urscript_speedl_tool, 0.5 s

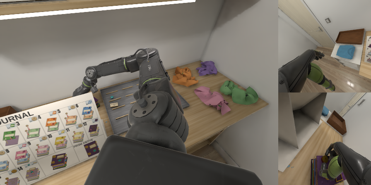R -318 560 459, 0 100 0, -93 0 -37, 15, tips 16 26 106, 18 68 107, 6 44 67, -10 42 59, -22 40 54. L -516 99 -174, 0 100 0, 97 0 -26, 96, tips 15 12 123, 21 -106 124, 4 -106 125, -13 -107 122, -28 -104 102. Base. Head -75 45. Camera 623, 0 70 71, 100 0 0

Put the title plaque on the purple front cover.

speedl(in_tool([0.005, -0.028, -0.053, 0.00, 0.00, -0.27]), a=5) # right
rq_move(209) # right
set_thumb([0.002, -0.004, 0.001]) # right
set_index([-0.002, 0.003, 0.000]) # right
set_middle([0.000, -0.001, 0.011]) # right
set_ring([0.000, -0.004, 0.011]) # right
set_little([0.000, -0.002, 0.009]) # right
speedl(in_tool([0.000, 0.000, 0.000, 0.00, 0.00, 0.00]), a=5) # left
rq_move(0) # left
set_thumb([0.000, 0.000, 0.000]) # left
set_index([0.000, 0.000, 0.000]) # left
set_middle([0.000, 0.000, 0.000]) # left
set_ring([0.000, 0.000, 0.000]) # left
set_little([0.000, 0.000, 0.000]) # left
set_base([0.000, 0.000, 0.000])
set_head([0.00, 0.00])
